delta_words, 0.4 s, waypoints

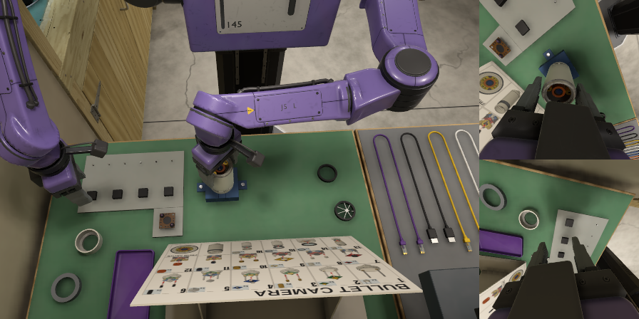R -337 675 286, 0 100 0, -42 0 91, 50. L -45 696 340, 0 100 0, 66 0 75, 68. Base. Camera 796, 0 89 46, 100 0 0

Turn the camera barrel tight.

R right 0 L right 0 ccw 64 open 1 B500500500
